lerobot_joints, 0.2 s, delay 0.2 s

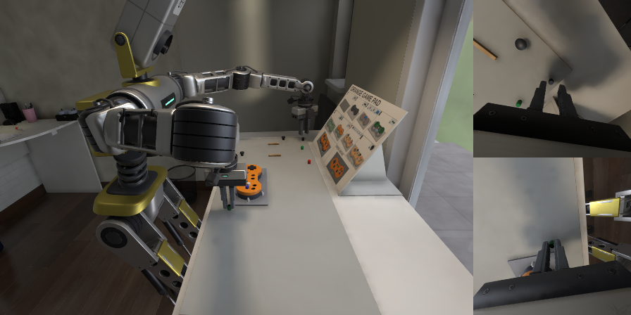R joints 100 37 -117 135 -100 70 9, 277 -116 37, 0 0 -100, -100 1 0, 10. L joints 91 40 -109 41 -76 79 -61, 575 421 53, 0 0 -100, 87 49 0, 24. Torso joints 382. Base. Camera 375 -712 470, -10 90 -43, 99 8 -7
{"right_j1.pos": 99.8, "right_j2.pos": 36.6, "right_j3.pos": -117.0, "right_j4.pos": 135.2, "right_j5.pos": -99.6, "right_j6.pos": 69.5, "right_j7.pos": 9.1, "right_grip.pos": 9, "left_j1.pos": 90.8, "left_j2.pos": 39.8, "left_j3.pos": -108.5, "left_j4.pos": 40.6, "left_j5.pos": -75.8, "left_j6.pos": 78.7, "left_j7.pos": -61.5, "left_grip.pos": 22, "t1.pos": 381.9, "forward.pos": 0.0, "left.pos": 0.0, "turn_left.pos": 0.0}

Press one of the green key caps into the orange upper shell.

{"right_j1.pos": 105.1, "right_j2.pos": 30.2, "right_j3.pos": -108.9, "right_j4.pos": 129.4, "right_j5.pos": -86.7, "right_j6.pos": 73.2, "right_j7.pos": 7.1, "right_grip.pos": 0, "left_j1.pos": 90.4, "left_j2.pos": 39.6, "left_j3.pos": -108.5, "left_j4.pos": 40.2, "left_j5.pos": -75.8, "left_j6.pos": 78.5, "left_j7.pos": -61.6, "left_grip.pos": 22, "t1.pos": 383.8, "forward.pos": 0.1, "left.pos": 0.0, "turn_left.pos": 0.0}
